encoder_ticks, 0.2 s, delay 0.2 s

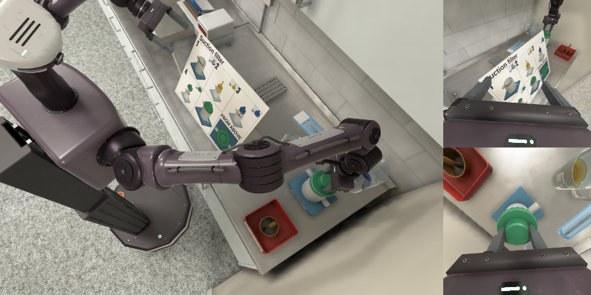R joints -48 129 12 51 -72 46 136, 473 -632 138, 0 0 -100, 83 56 0, 49. L joints 75 58 -42 121 -65 14 -90, 473 56 312, 32 -78 -54, -93 -35 -4, 110. Torso joints 734. Base. Camera 39 -499 900, 34 25 -91, 66 -75 4
1503,3515,2188,2631,1226,2566,3595,49,2896,2705,1568,3429,1304,2208,1020,110,734,0,0,2048

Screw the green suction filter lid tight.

1503,3516,2187,2631,1227,2566,3593,63,2896,2706,1568,3429,1305,2208,1020,110,734,0,0,2048
